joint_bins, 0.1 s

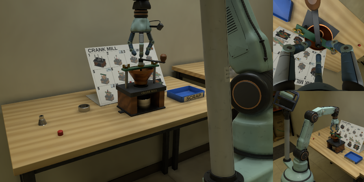R joints -9 11 80 -2 78 -82, 482 68 262, 0 0 -100, -2 100 0, 46, tips 0 -31 147, 27 15 147, -27 15 147. Torso joints 150. Base. Camera -423 622 431, 82 -48 -31, -51 -86 -1

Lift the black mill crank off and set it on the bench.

128 129 130 128 124 128 75 128 126 129 131 130 130 125 131 130 128 128 128 128
